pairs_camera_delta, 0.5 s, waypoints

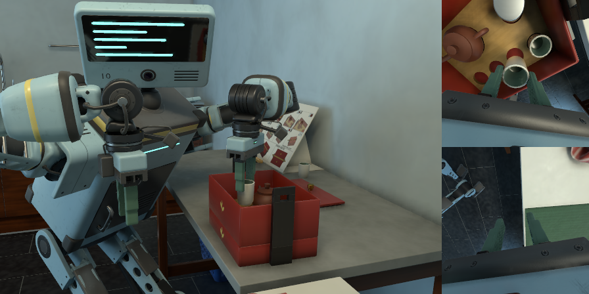R -169 121 765, 0 98 21, 46 19 -87, 41. L 59 90 1028, -1 97 22, -50 19 -85, 43. Base. Camera 479, 1 -98 -22

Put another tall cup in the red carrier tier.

L: position x=+0 y=+21 z=+5 grip=-3 | base forward=+0 left=+0 turn_left=+0.0
